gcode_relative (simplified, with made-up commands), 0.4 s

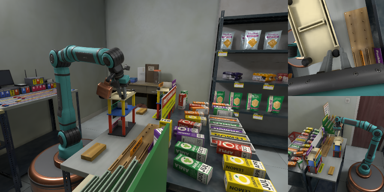R 530 230 251, -21 32 -92, 83 56 1, 20. Base. Camera 1304 -169 458, -79 56 -24, 57 82 1

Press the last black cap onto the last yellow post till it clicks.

G91 G1 X0.0 Y-0.2 Z9.3 A0.1 B0.0 C0.0 S37.0
